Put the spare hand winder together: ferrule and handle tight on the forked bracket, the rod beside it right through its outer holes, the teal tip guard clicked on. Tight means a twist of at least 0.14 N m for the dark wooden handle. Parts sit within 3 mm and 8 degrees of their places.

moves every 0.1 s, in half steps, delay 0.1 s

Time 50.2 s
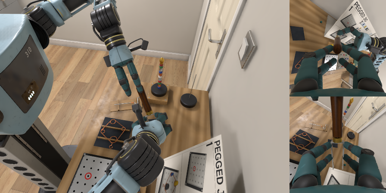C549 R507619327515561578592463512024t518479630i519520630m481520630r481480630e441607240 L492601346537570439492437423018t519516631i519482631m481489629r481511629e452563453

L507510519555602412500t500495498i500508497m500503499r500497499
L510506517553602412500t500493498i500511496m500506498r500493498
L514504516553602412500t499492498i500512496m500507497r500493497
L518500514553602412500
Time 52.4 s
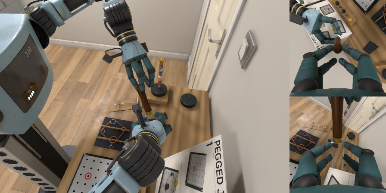C549 R507619327514561578592463512024t518479630i519520630m481520630r481480630e441607240 L501600349537570439463571560018t519517631i519482631m481491629r481510629e452564454

L496500503495490509500t500504500i500496500m500495500r500505500
L495504505485472524500t500504500i500495499m500494500r500506500
L491508507470444548500i500497500m500493501r500505501
L485512508455418571500i500499500m500493501r500506501e493500507
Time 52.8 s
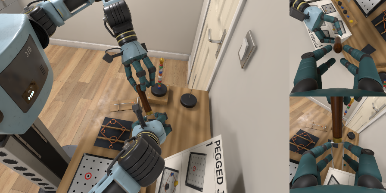C549 R507619327514561578592463512024t518479630i519520630m481520630r481480630e441607240 L501600349537570439451570552026t519521631i519479631m481486629r481515629e452564454

L481512507448404583500m500494501r500505501
L478512503447398588500m500496501r500504501
L476510499445398590500m500497501r500503501
L475508495445398590500m500498501r500502501
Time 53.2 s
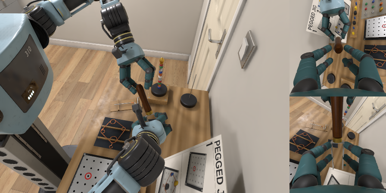C549 R507619327514561578592463512024t518479630i519520630m481520630r481480630e441607240 L498602350537570439410543495028t519522631i519478631m481480630r481520630e451564455

L477502493445398588500e500496498
L476500489445396588500
L480496485445396588500
L482492482445398590500
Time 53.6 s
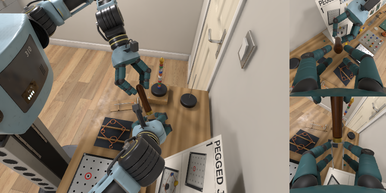C549 R507619327514561578592463512024t518479630i519520630m481520630r481480630e441607240 L494603349537570439424485437028t519522631i519478631m481478631r481522631e451564456

L485488482445398590500e510494487
L492486483445398590500e510492485
L496484482445396588500e510490485
L500484484445396588500e510494487
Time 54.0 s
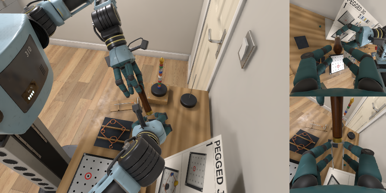C549 R507619327514561578592463512024t518479630i519520630m481520630r481480630e441607240 L493601346536570439490438422028t519522631i519478631m481478631r481522631e452563454

L504482485445396588500e510496487
L509482489445398588500e510496487
L511484492445398588500e509498489
L516486496445398588500e507498491
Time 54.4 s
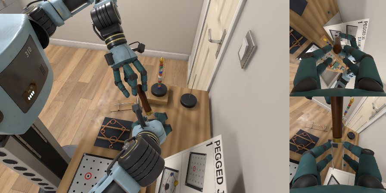C549 R507619327514561578592463512024t518479630i519520630m481520630r481480630e441607240 L494598343537570439563433461028t519522631i519478631m481478631r481522631e454562451

L516488500445398588500e505500493
L519488504445398588500e503502496
L519492508445398590500e502504500
L517496510445398590500
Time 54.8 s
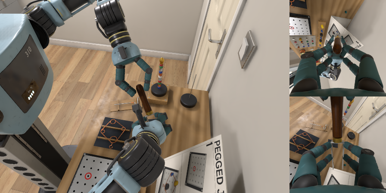C549 R507619327514561578592463512024t518479630i519520630m481520630r481480630e441607240 L497596343537570439593474526028t519522631i519478631m481478631r481522631e455562450

L518500514445396588500
L514504516445396588500
L511506519445396588500
L506506515455416572500
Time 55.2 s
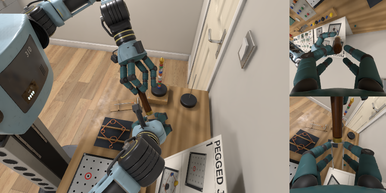C549 R507619327514561578592463512024t518479630i519520630m481520630r481480630e441607240 L500597345537570439551540576028t519522631i519478631m481478631r481522631e454563451

L504504512472448546500e495500507
hold
L498500502
hold
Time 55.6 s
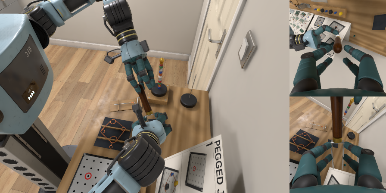C549 R507619327514561578592463512024t518479630i519520630m481520630r481480630e441607240 L501597347536570439523557579028t519522631i519478631m481478631r481522631e453563452

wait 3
Lt500495500i500504500m500504500r500496500
L496498501
Ri499459475m499459474r499541474 L496498499503504496500i500504500m500504500r500496500
Ri499459475m499459474r499541474 L496496497508514487500t500499500i500501500m500501500r500499500
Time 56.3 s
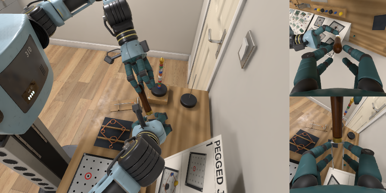C549 R507619327514561578592463512024t518479630i519520630m481520630r481480630e441607240 L501598347536570439523557579022t519518631i519481631m481480631r481519631e453563452

Ri499459475m499459474r499541474 L493494493523542463500t500490496i500516494m500516494r500484494
Ri499459475m499459474r499541474 L491492489538570438500t500480491i500529485m500529485r500471485
Ri499459475m499459474r499541474 L486492486548592421500t499477488i500534481m500532481r500468481
Ri499459475m499459474r499541474 L482494484553600414500t499480490i500529484m500518489r500482489
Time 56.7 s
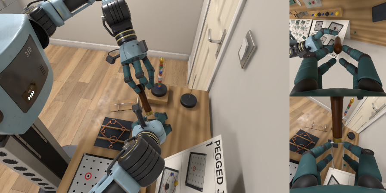C549 R507619327514561578592463512024t518479630i519520630m481520630r481480630e441607240 L500597345537570439555536575015t519515630i519484630m481494626r481505626e454563450

Ri499459475m499459474r499541474 L478496487555602412500t500482492i500527486m500515492r500485492e503492494
Ri499459475m499459474r499541474 L474500489555604410500t500484494i500525489m500512494r500488494e499490496
Rt501527488i499459475m499459474r499541474 L475502493555604410500t500486495i500523490m500511495r500489495
Ri499459475m499459474r499541474 L475506497555604410500i500521491m500510496r500491496
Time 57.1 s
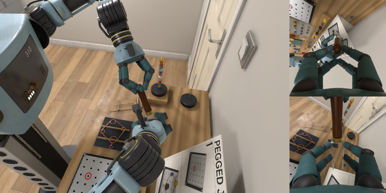C549 R507619327514561578592463512024t518479630i519520630m481520630r481480630e441607240 L498596343537570439591486539015t519515630i519484630m481494626r481505626e455562450

Ri499459475m499459474r499541474 L476508501555602412500t500488495i500519492m500508497r500493497
Ri499459475m499459474r499541474 L478512505555602412500t500489496i500516494m500505498r500495498
Ri499459475m499459474r499541474 L481514509555602412500t500491497i500514495m500503499r500497499
Ri499459475m499459474r499541474 L483516512555604412500t500492498i500512496m500501500r500499500e491502511
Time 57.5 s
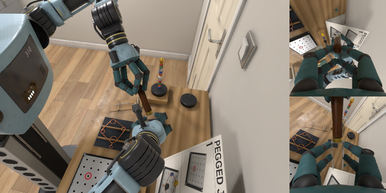C549 R507619327514561578592463513024t519479630i519520630m481520630r481480630e441607240 L494598343537570439567435465016t519516630i519483630m481494627r481506627e454562451

Ri499459475m499459474r499541474 L488516516555604410500t500493498i500511496m500499500r500501500e488498514
Ri499459475m499459474r499541474 L492516519555602410500t500494498i500509497m500498500r500501500
Ri499459475m499459474r499541474 L499514520555602410500t500496499i500507498m500497501r500503501
Ri499459475m499459474r499541474 L503514520555602412500i500505498m500496501r500504501
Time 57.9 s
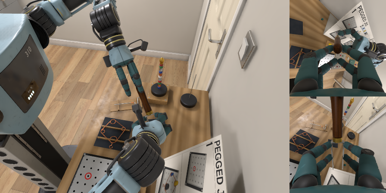C549 R507619327514561578592463512024t519480630i519520630m481520630r481480630e441607240 L492601345537570439505433426017t519516631i519483631m481492628r481508628e452562453

L509510519557602412500
L513508519557604412500m500498501r500502501
L514504516557604412500t500495499i500509498m500501500r500499500
L516500514555604412500t500494498i500511497m500504499r500496499e495498505
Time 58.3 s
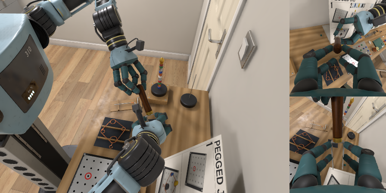C549 R507619327514561578592463512024t519480630i519520630m481520630r481480630e441607240 L494603348537570439434474430018t519516631i519482631m481489629r481511629e451564455

L518496512555604410500
L519492508555604410500i500509497m500501499r500499499
L521490503555602410500t499496499i500506498m500498501r500502501
L518488498555602410500t499497499i500505498m500495501r500505501
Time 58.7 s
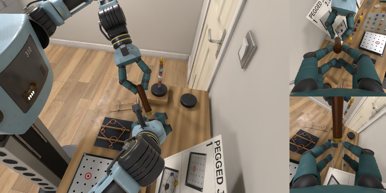C549 R507619327514561578592463512024t519480630i519520630m481520630r481480630e441607240 L497603350537570439407533482017t519516631i519483631m481492628r481508628e450564456

L515486494555602412500t500498500i500504499m500495502r500505502
L511484492554598416500t500499500i500503499m500495502r500505502e510494487
L507488493538570438500t500497499i500506498m500499500r500501500e507492489
Lr500499500
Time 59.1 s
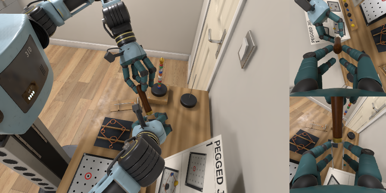C549 R507619327514561578592463512024t519480630i519520630m481520630r481480630e441607240 L500600349537570439444569546018t519517631i519482631m481487630r481513630e452564454

Lr500499500
Lt500496499i500507498m500502500r500498500
Lt500495498i500509497m500504499r500497499
hold
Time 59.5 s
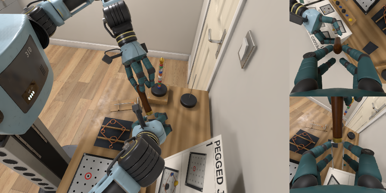C549 R507619327514561578592463512024t519480630i519520630m481520630r481480630e441607240 L501600349537570439463571559017t519516631i519483631m481489629r481511629e452563453

Lt500497499i500504498m500501499r500499499
L498500502498498502500t500500501i500499500m500498500r500502500
L496500503497496504500t500502500i500497500m500495501r500504501
L496500503495490509500t500504500i500496500m500493501r500506501
L495502505485472524500t500505500i500496500m500494501r500506501
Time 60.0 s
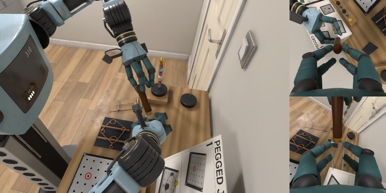C549 R507619327514561578592463512024t519480630i519520630m481520630r481480630e441607240 L501600349537570439461571558021t519518631i519481631m481488629r481512629e452563454

L491508507470444548500t500504500i500498500m500495501r500506501
L485512508457420568500m500495501r500506501
L481512507450406579500
L478512503446402584500m500496501e495500507
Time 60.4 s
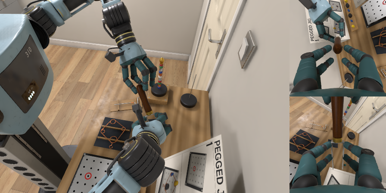C549 R507619327514561578592463512024t519480630i519520630m481520630r481480630e441607240 L499602350537570439422559520028t519522631i519478631m481481630r481520630e451564455

L478510499447400586500r500502501e497498504
L475506495445400588500e498496500
L477504493447400588500
L476500489447400586500
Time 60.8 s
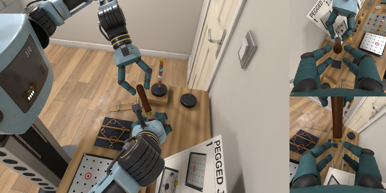C549 R507619327514561578592463512024t519480630i519520630m481520630r481480630e441607240 L496603350537570439408517464028t519522631i519478631m481479631r481522631e450564455

L480496486447400586500
L482492484445400586500
L486490484445400586500e509496489
L490488483445400586500e510494485
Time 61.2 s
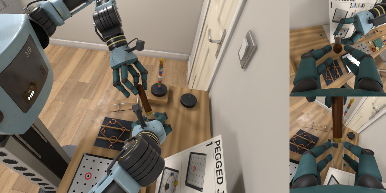C549 R507619327514561578592463512024t519480630i519520630m481520630r481480630e441607240 L493602347537570439457454422028t519522631i519478631m481478631r481522631e452564454

L494486483447400586500e512492482
L498484482447400588500e512492482
L504482485447398588500
L506482487445398586500
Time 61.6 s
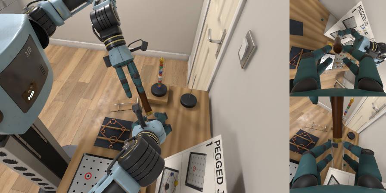C549 R507619327514561578592463512024t519480630i519520630m481520630r481480630e441607240 L493600344536571439533429438028t519522631i519478631m481478631r481522631e453562452

L511482491447398586500
L509486495455418571500
L506492497472448544500
L502496500
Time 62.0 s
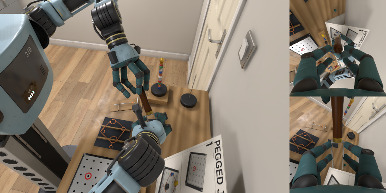C549 R507619327514561578592463512024t519480630i519520630m481520630r481480630e441607240 L494598343537570439579442481028t519522631i519478631m481478631r481522631e454562450

hold
hold
hold
L498498502500502500500t500495500i500504500m500504500r500494500
hold
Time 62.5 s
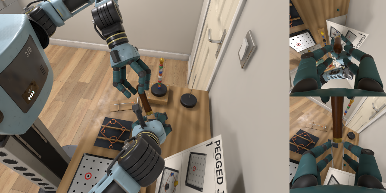C549 R507619327514561578592463512024t519480630i519520630m481520630r481480630e441607240 L495597343537570439583446488028t519522631i519478631m481478631r481522631e455562450

L496498501504506497500t500495500i500504500m500504500
L494500501509516489500t500499500i500501500m500501500r500498499
L490506503522540465500t500493498i500510497m500510497r500489496e496494503
L487510506535566443500t500487494i500519492m500519492r500480491
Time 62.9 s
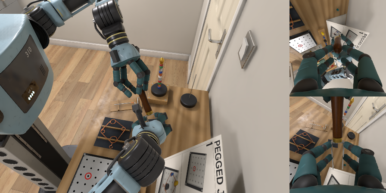C549 R507619327514561578592463512024t519480630i519520630m481520630r481480630e441607240 L495597343536571439580443481020t519518631i519481631m481482631r481516631e455562450

L485512510545586428500t500484493i500524489m500523489r500477489
L485514512548592421500t500487495i500520492m500513494r500487494
L490514515550594419500t500488496i500518493m500508497r500493497
L494514517550596419500t500490496i500515494m500505498r500495498
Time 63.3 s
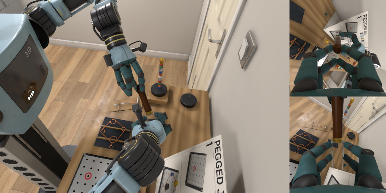C549 R507619327514561578592463512024t519480630i519520630m481520630r481480630e441607240 L493600344536571439533429437016t519515630i519483630m481493627r481505627e454562451

L498512518550596419500t500491497i500513495m500503499r500497499
L502512518550596419500t500493498i500511497m500501500r500499500e490502513
L507510519550596417500t499494498i500509497m500499500r500500501
L508506517550596417500t499495499i500508498m500498501r500502501
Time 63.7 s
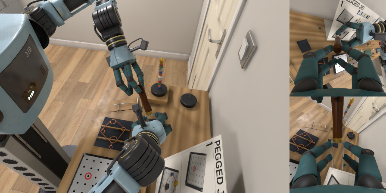C549 R507619327514561578592463512024t519480630i519520630m481520630r481480630e441607240 L493602347536571439453457423017t519516631i519483631m481492628r481506628e452564454

L512504517550596419500t500496499i500506498m500497501r500503501
L514502514550594419500t500497499i500504498m500496501r500504501
L516498512550594419500t500498499i500503499m500496501r500504501
L517496508550596419500m500496501r500504501
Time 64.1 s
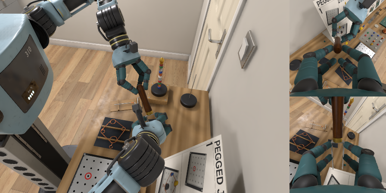C549 R507619327514561578592463512024t519480630i519520630m481520630r481480630e441607240 L495603349536571439413503452018t519516631i519482631m481489629r481509629e451565455

L519492506550596419500t500496499i500506498m500500501r500500501e502498498
L518490502550596417500t500493498i500511497m500506498r500494498e503496496
L516488498550596417500t500490497i500515495m500510496r500490496e505494493
L514486496550596417500t500491497i500513496m500508497r500493497
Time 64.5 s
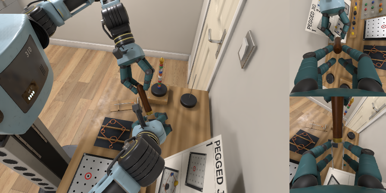C549 R507619327514561578592463512024t519480630i519520630m481520630r481480630e441607240 L499602350536571439415552510017t519516631i519483631m481490629r481508629e451565455

L511484492550596419500t500494498i500510497m500501500r500499500
L509484491546590423500t500496499i500507498m500498501r500502501
L505488491533564445500t500497499i500505498m500496501r500504501
Rt499526488i501459474m501459474r501541473 L499494496518534469500t500498500i500504499m500495502r500505502
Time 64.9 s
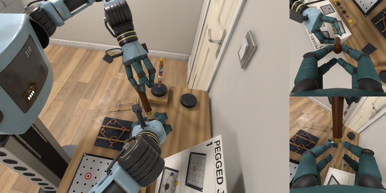C549 R507619327514561578592463512024t519480630i519520630m481520630r481480630e441607240 L501600349536571439466571562017t519516631i519483631m481491628r481507628e453564453

Li500503499
Lt500498499m500496501r500504501
L498498500i500502500m500497501
Lt500499500
Li500501500m500499500
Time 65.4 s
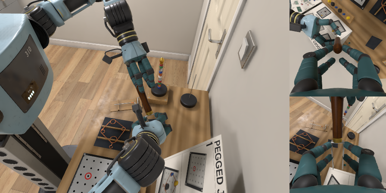C549 R507619327514561578592463512024t518480630i519520630m481520630r481480630e441607240 L501599348536571439478570568019t519517631i519482631m481485630r481512630e453564453

L498500500498498502500t500500501i500500499m500501500r500499500
L496500503497494504500t500502500i500498500m500499500r500501500
L496500503495490509500t500504500i500496500m500497500r500503500
L495504505485472524500t500505499i500494500m500494500r500508500
L493508509472446546500i500497500r500508501e495498505
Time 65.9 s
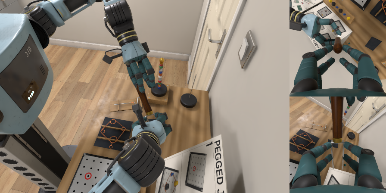C549 R507619327514561578592463512024t518480630i519520630m481520630r481480630e441607240 L501599348536571439474570566023t519519632i519481631m481485630r481513630e453564453

L489512509458422566500m500496501r500507501
L483512510452408577500t499500500m500497501
L481512507450404581500t500499500
L478512503448402583500
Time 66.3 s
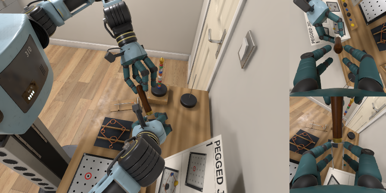C549 R507619327514561578592463512024t518480630i519520630m481520630r481480630e441607240 L500601350536570439426561527029t518523631i519477631m481479631r481521631e451565455

L478510499448402583500e496498503
L477506495449402585500e498496500
L477502493448402583500e500494498
L479500491448402583500e503498496
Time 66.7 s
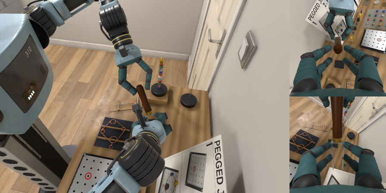C549 R507619327514561578592463512024t518480630i519520630m481520630r481480630e441607240 L497603350536571439407524472029t519522631i519477631m481478631r481522631e451564455

L478496487448402583500e505496493
L482494486448404583500e507496491
L486490484448404583500e509494489
L490488483448402583500e510494487
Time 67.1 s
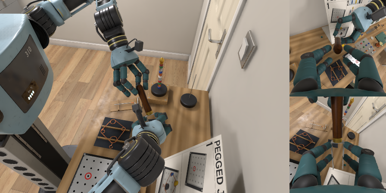C549 R507619327514561578592463512024t518480630i519520630m481520630r481480630e441607240 L493602347536571439447462424028t519522631i519477631m481478631r481522631e452563454

L494486483448402583500e510492485
L498486484448402583500
L502484486448402583500
L504482487448402583500
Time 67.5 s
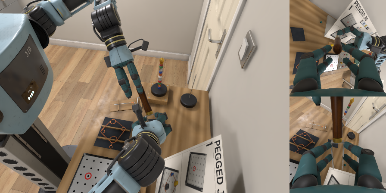C549 R507619327514561578592463512024t518480630i519520630m481520630r481480630e441607240 L493601345536571439509432427028t519522631i519477631m481478631r481522631e453562452

L509482489448402583500
L511484492448404583500e507494489
L512488496459420568500e505494491
L506492499473450544500
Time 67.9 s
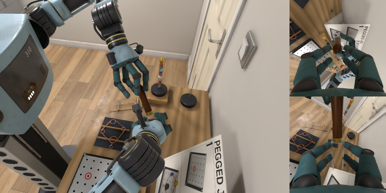C549 R507619327514561578592463512024t518480630i519520630m481520630r481480630e441607240 L494598343536571439573438472028t519522631i519477631m481478631r481522631e454562450

hold
hold
hold
hold
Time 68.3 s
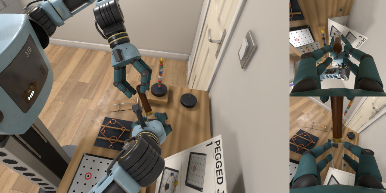C549 R507619327514561578592463512024t518480630i519520630m481520630r481480630e441607240 L495597342536571439588452496028t519522631i519477631m481478631r481522631e455562450

L496500501500500498500t500495500i500505500m500506500r500495500
hold
L496500501503506494500t500495500i500505500r500495500
L494500501508514487500t500497499i500504499m500505498r500496499
L490504503522540465500t500491497i500513495m500513495r500487495
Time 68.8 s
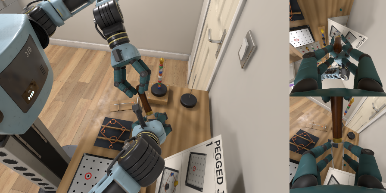C549 R507619327514561578592463512024t518480630i519520630m481520630r481480630e441607240 L495597342536570439587451496020t519518631i519481631m481483631r481517631e455562450

L485508506535568441500t500487494i500521491m500520491r500480491
L483512508545586426500t500488495i500519492m500516493r500484493
L483514510550594419500i500518493m500509497r500492497
L488516514552596417500t500491497i500516494m500505498r500495498e491500511
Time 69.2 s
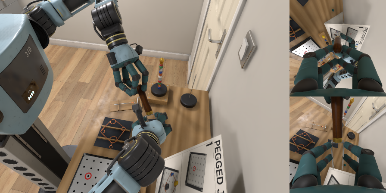C549 R507619327514561578592463512024t518480630i519520630m481520630r481480630e441607240 L493599343536570439557431455016t519515630i519483630m481495627r481506627e454563451

L492516517552598417500t500492498i500514495m500504499r500496499
L496514519552598417500t500493498i500512496m500502499r500498499
L500512518552596417500t500494498i500510497m500499500r500500501
L505510520552596417500t500495499i500507498m500498501r500502501
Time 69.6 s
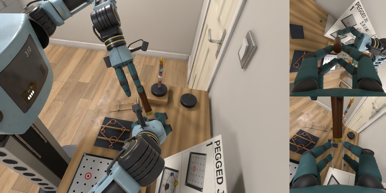C549 R507619327514561578592463512024t518480630i519520630m481520630r481480630e441607240 L492602345536570439486439422017t519516631i519483631m481494628r481507628e452563453

L509508519552596417500t499497499i500505498m500496501r500504501
L510506517552598417500i500504499m500496502r500504502e491502511
L514502514552598417500t500498499i500503499m500496501r500504501e493500509
L516498512551598415500m500497501r500503501e496500503
